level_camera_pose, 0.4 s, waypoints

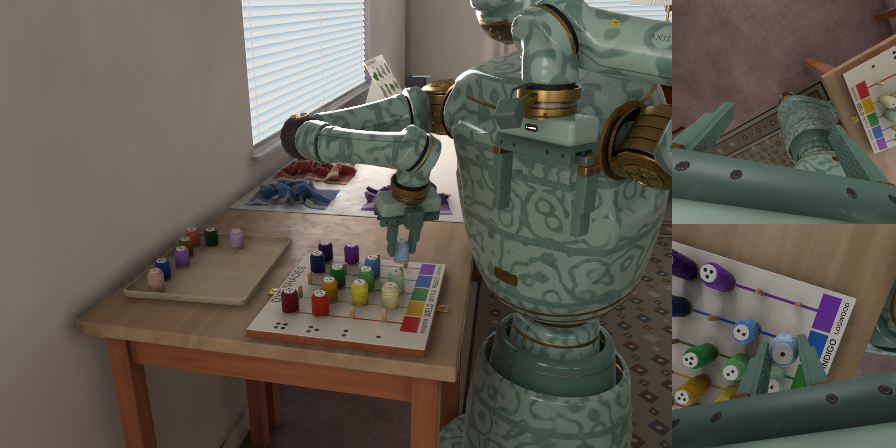R 111 441 1058, -7 95 29, 97 0 25, 30. L 240 248 696, 0 100 0, -51 0 86, 110. Base. Camera 524, -1 35 94, 100 3 0
R528610515493595529597500525030 L560562424500600500449500586110 B500500500

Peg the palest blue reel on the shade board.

R528615514493595529597500525025
